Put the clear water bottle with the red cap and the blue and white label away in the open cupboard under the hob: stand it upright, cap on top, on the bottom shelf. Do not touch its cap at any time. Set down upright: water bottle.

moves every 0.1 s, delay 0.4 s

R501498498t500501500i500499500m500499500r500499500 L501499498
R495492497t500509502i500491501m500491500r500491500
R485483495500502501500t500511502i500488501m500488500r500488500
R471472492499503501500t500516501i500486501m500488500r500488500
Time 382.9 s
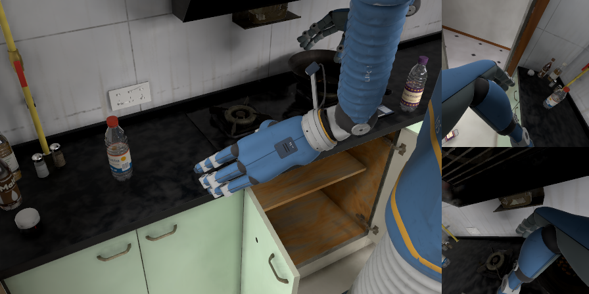C537 R589652604435564459446499584154t526483696i537667699m507668700r478668694e628517578 L507653451458563565577485563154t526517696i537333699m507332700r478331694e563511388

R458463488499504502500t500512500i500488500m500488500r500488500
R449459483499504502500t500509500i500490500m500488500r500488500
R443459479499504502500t500504500i500496500m500495500r500495500e484474435
R440464474498504503500t500504500i500497500m500495500r500496500e482480436
R437469470t500507500i500497500m500499500e480486439 L501498500
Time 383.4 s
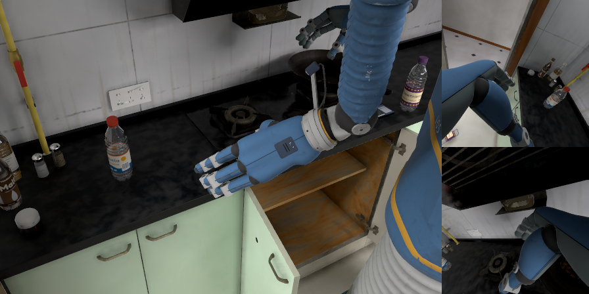C537 R582646602433562460448500586125t527500698i537650700m507653700r478653694e627512570 L507653451458563565576486563154t526517696i537333699m507332700r478331694e563511388

R436477466498503504500t500502500i500499500m500497500e478493445
R435483463499502504500t500507500i500495500m500497500e475499450
R436492461498501504500t500498500i500501500m500499500e470506456
R436499459498500504500i500501500e467512461
R437506458498499504500e464518467
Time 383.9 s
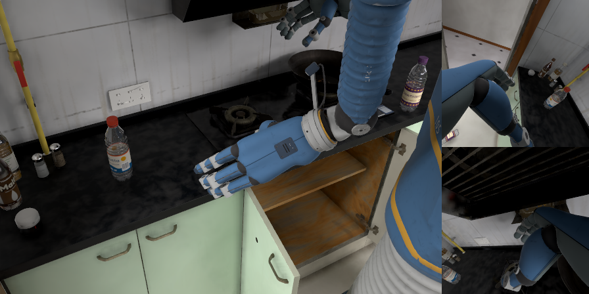C537 R561634594430560461452501588111t527507698i537643700m507645700r478645694e623504550 L507653451458563565576485563154t526517696i537333699m507332700r478331694e563511388

R437512458499498504500e462523472
R438517459499497504500e460527477
R438521459498496504500e459531481
R438524462498496504500
R437526464498495504500
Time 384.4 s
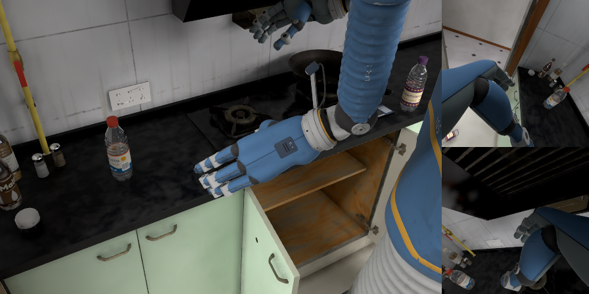C537 R536632580427556460453501588111t526506698i537644700m507644700r478645694e614505532 L507653451458563565576486563154t526517696i537333699m507332700r478331694e563511389

R436528468498495503500
R435529471498494503500e461541499
R435530475498494503500e462544503
R434531479499493503500e463547506
R433532482499493503500e465549510
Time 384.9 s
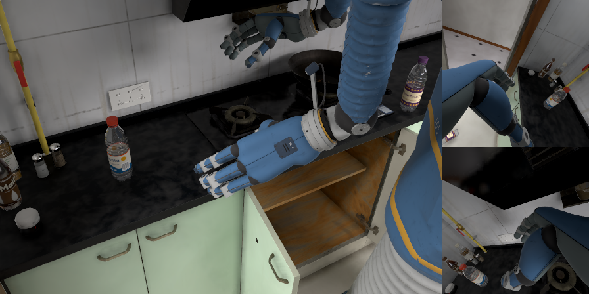C537 R511641564427551455448501585111t526506698i537644700m507644700r478645694e600515524 L507653451458563565576486563154t526517696i537333699m507332700r478331694e563511389

R433532484499492503500e466552513
R433532485499492503500
R433532486499492503500
R434533486500492503500
R434534485500492503500e473565515
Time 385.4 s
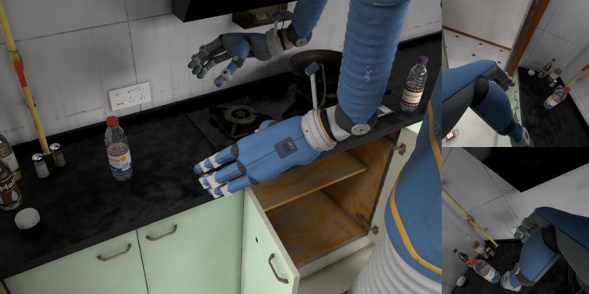C537 R486653554431547445439502579111t526506698i537644700m507644700r478645694e587530526 L507653451458563565576486563154t526517696i537333699m507332700r478331694e563511389

R436535483500492503500e474569511
R438537479500493503500
R442537475500493503500
R447537470500494503500
R456533471500496502500
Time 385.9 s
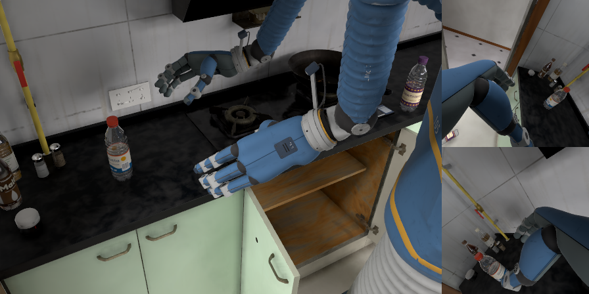C537 R460666547438544434428502569111t526506698i537644700m507644700r478645694e576550534 L507653451458563565576486563154t526517696i537333699m507332700r478331694e563511389

R467527473
R479517480501501501500
R490509488
hold
hold
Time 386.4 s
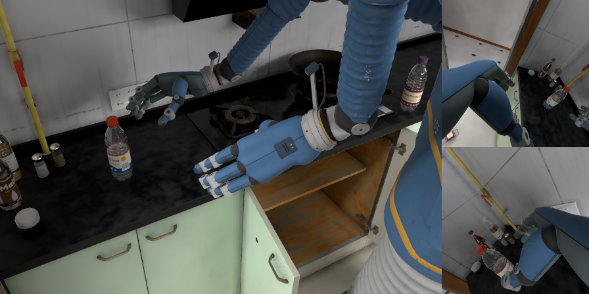C537 R437681535447540425419502558111t526506698i537644700m507644700r478645694e568579538 L507653451458563565576486563154t526517696i537333699m507332700r478331694e563511389

R502500501
hold
hold
hold
hold
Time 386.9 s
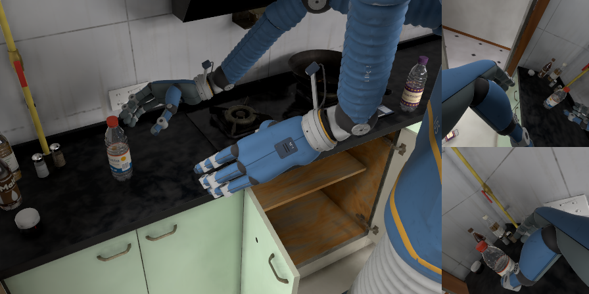C537 R435684532446541427420500560111t526506698i537644700m507644700r478645694e567582536 L507653450458563565577485563154t526517696i537333699m507332700r478331694e563511388

R502496500
R503496500
hold
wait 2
R494504491t500501500i500498500m500497500r500498500
R486510482500499501500t500509500i500490500m500489500r500489500
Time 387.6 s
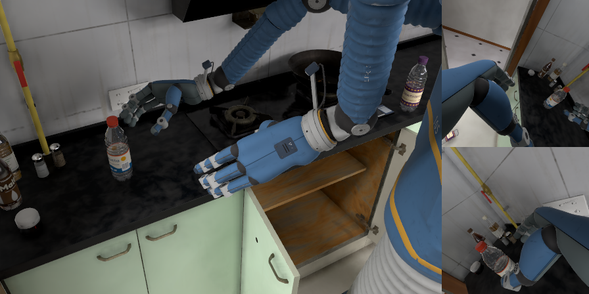C537 R435684532445541427420500560111t526506698i537644700m507644700r478645694e567582536 L507653451458563565577485563154t526517696i537333699m507332700r478331694e563511388

R479516472t500510500i500489500m500488500r500488500
R476519467t500510500i500489500m500489500r500489500
R476515466t500502500i500496500m500495500e495544482
R478512468t500502500i500497500r500497500
R481507472t500502500
R484505475t500503500
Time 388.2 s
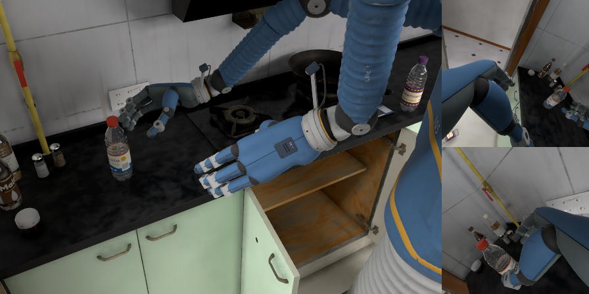C537 R430687527447541426419500559093t527514698i537634700m507633700r478634694e566589534 L507653450458563565576485563154t526517696i537333699m507332700r478331694e563511388

R487502479t500500499m500499500
R490502482t500503500i500497500m500498500
R493500488t500501500i500499500m500499500
Rt500502500m500501500
Ri500501500m500501500
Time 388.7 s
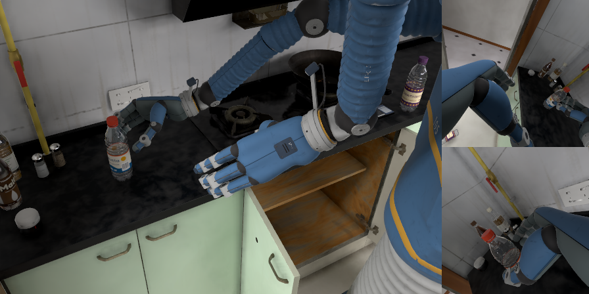C537 R423691517447540426419500558086t527518698i537630700m507630700r478630694e566597529 L507653450458563565576485563154t526517696i537333699m507332700r478331694e563511388

R502498499t500504500i500496500m500495500r500496500
Rt500505500i500495500m500495500r500495500
Ri500495500m500495500r500495500
Rt500504500i500495500m500495500r500495500
Rt499504500i500495500m500495500r500495500
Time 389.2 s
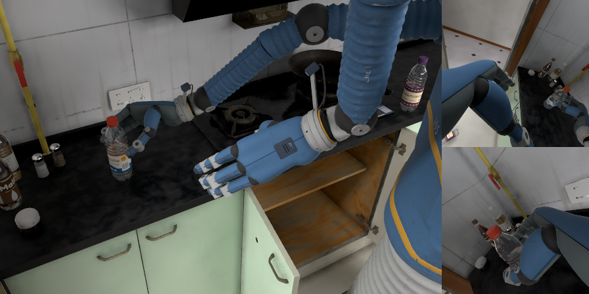C537 R419693512446541426419500559083t527520698i537629700m507629700r478630694e565601526 L507653450458563565576485563154t526517696i537333699m507332700r478331694e563511388

Ri500494500m500495500r500495500
Rt500504500i500494500m500495500r500495500
Rt500504500i500494500m500495500r500495500
Rt500499500i500494500m499500500r500495500
Rt500503500i500499500m500500499r500494500
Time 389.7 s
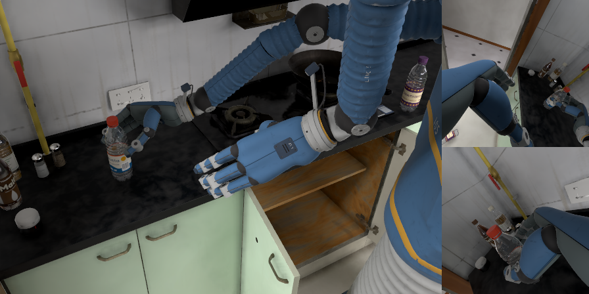C537 R419692512446541426419500559067t527527698i537620700m507620700r478622694e565601526 L507653450458563565577485563154t526517696i537333699m507332700r478331694e563511388

Rt500507499i500498499m500499499
Rt501511499i500498499
R503496500t501509499i500496499m500498500
R503485500t501509499i500494499m500496500r500498500
R504473501t500508499
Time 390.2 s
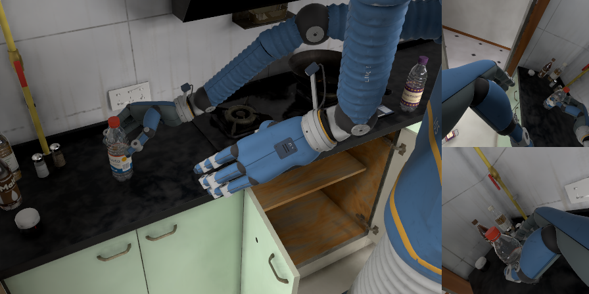C537 R419692512446541426419500559064t526527698i537615700m507618700r478615694e565601526 L507653450459563565577485563154t526517696i537333699m507332700r478331694e563511388

R505464503t500508499
R506462505
R506472504
hold
hold
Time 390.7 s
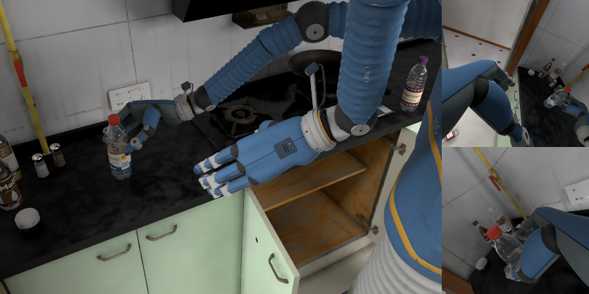C537 R419690512445540427420500560060t527530698i537615700m507617700r478611694e565598526 L507653450459563565577485563154t526517696i537333699m507332700r478331694e563511388

hold
hold
hold
hold
hold
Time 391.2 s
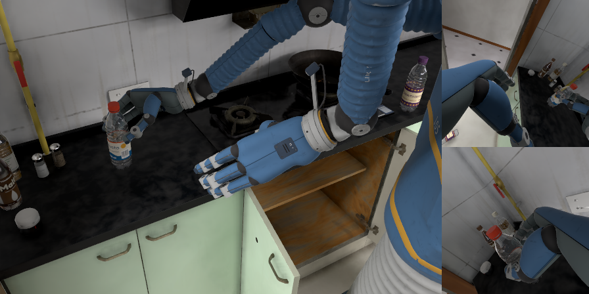C537 R420681514445541427420500560059t527530698i537615700m507617700r478611694e565588526 L507653450459563565577485563154t526517696i537333699m507332700r478331694e563511388

R503497500
R503497499
hold
R502497499
hold
hold
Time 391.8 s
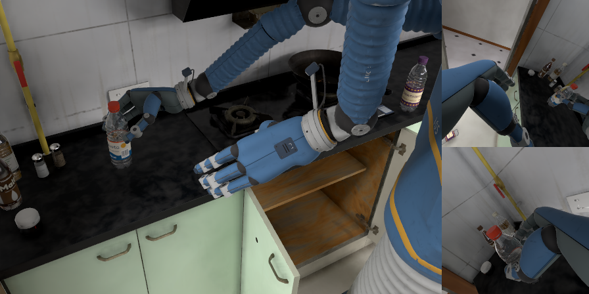C537 R421681514446541427419500559059t527530698i537615700m507617700r478611694e565588526 L507653450458563565577485563154t526517696i537333699m507332700r478331694e563511388

R515493500500498500500
R529488499500495500500
R547482497500493500500e504467502
R560479495500491500500e507458502
R569479492499490500500e509456502
R573480490499489499500e510458504
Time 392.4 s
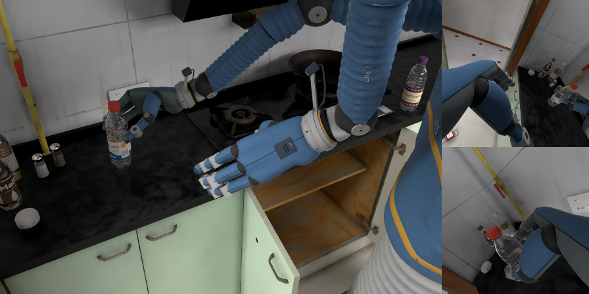C537 R421680514446541426419500559059t527530698i537615700m507617700r478611694e565587526 L507653450459563565577485563154t526517696i537333699m507332700r478331694e563511388

R575482489499489499500e510463505
R576485487498489499500e510468505
R577487487498489499500e510471506
R577490486498490499500e512473517
R577492485498491500500e513475526
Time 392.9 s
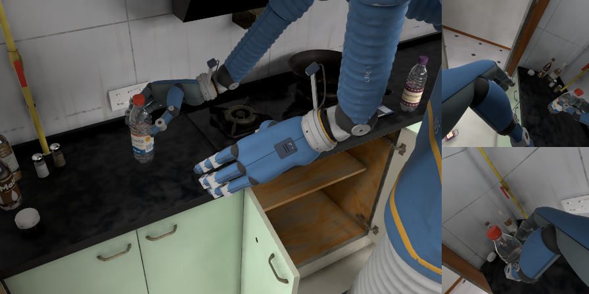C537 R442673512451541423416498554059t527530698i537615700m507616700r478611694e568568524 L507653450459563566577485563154t526517696i537333699m507332700r478331694e563511388

R577494484498491500500
R577496483498492500500
R577498482498492500500
R577502480498493499500e505493509
R577504480498493499500e502499506
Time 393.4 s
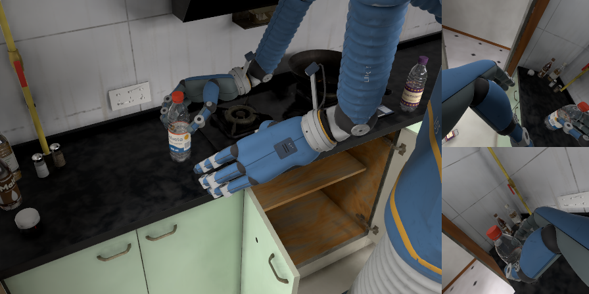C537 R472669508458542420411499546059t527530698i537615700m507616700r478611694e574552525 L507653450459563566577485562154t526517696i537333699m507332700r478331694e563511388

R577507479e499504505
R576510479e496510506
R575514478498495500500m500496499e493517508
R574518478e489525507
R572522477
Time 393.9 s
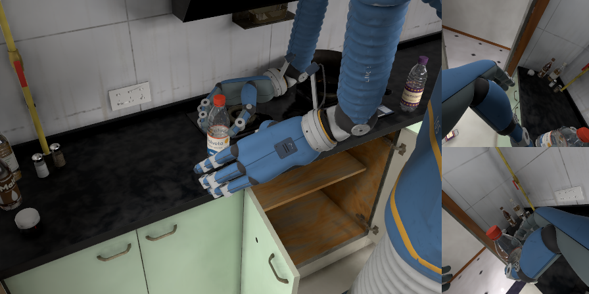C537 R501669502462542417409499541059t527530698i537615700m507616700r478611694e578545529 L507653451459563566577485563154t526517696i537333699m507332700r478331694e563511388

R571527476
R568532475e481554509
R565538474498499499500e480564507
R559545473e483574518
R553552473498500499500e487583526
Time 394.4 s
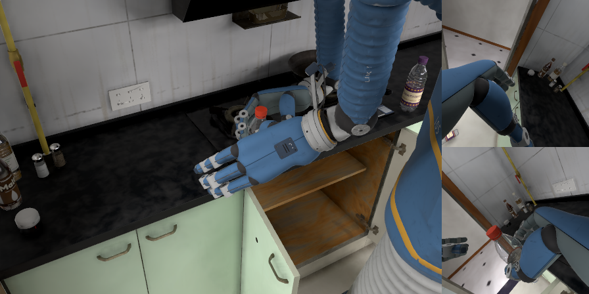C537 R529675495464542416408499539059t527530698i537615700m507616700r478611694e576550529 L507653451459563566577485563154t526517696i537333699m507332700r478331694e563511388

R545559474e491590524
R538564476499501500500e494593514 Le497503500
R530568478499502500500e497591503
R524571480
R518573483500503499500
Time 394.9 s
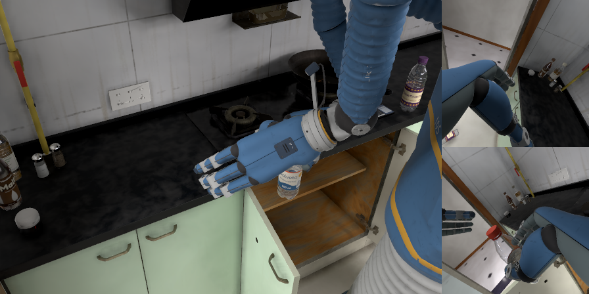C537 R553690486464541416408499539059t527530698i537615700m507616700r478611694e569573534 L507653450459563565577485563154t526517696i537333699m507332700r478331694e563511388

R515575486500504499500
R512576491501505498500e516575495
R510576495501506498500e519571494
R509576499502506498500
R510576502502507498500
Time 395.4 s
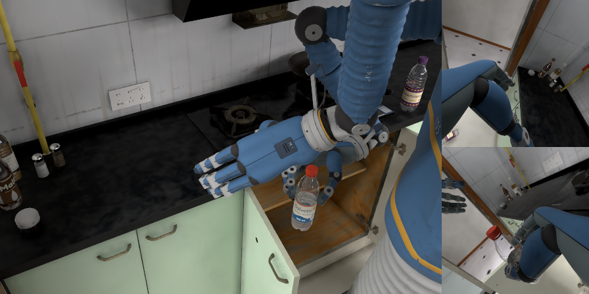C537 R564716478462539416409499541059t527530698i537615700m507616700r478611694e568610537 L507653450458563565576485563154t526517696i537333699m507332700r478331694e563511388

R511576507502507498500
R513575511502508498500
R515573516502508499500
R518571520503509498500
R522570525503509498500e542555502
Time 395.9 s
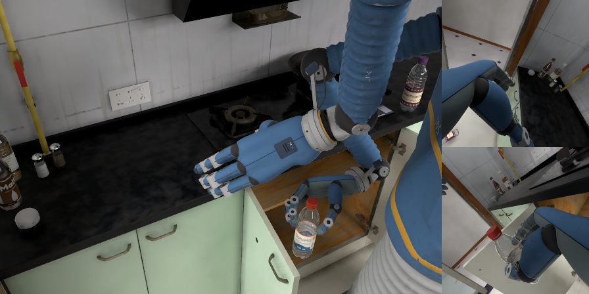C537 R567745475456538418412500547059t527530698i537615700m507616700r478611694e576639536 L507653450459563565576485563154t526517696i537333699m507332700r478331694e563511388

R525568529503509498500
R528565532503510498500
R531562536502510498500
R534558538502510498500
R537556541502510497500
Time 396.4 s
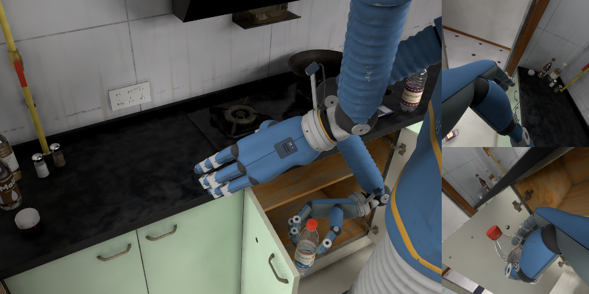C537 R572774481449538423416500555059t527530698i537615700m507616700r478611694e591664537 L507653450459563565577485563154t526517696i537333699m507332700r478331694e563511388

R540552543502510497500
R542549544503510497500
R544545544503510498500
R543541543503510498500
R538533538502509498500
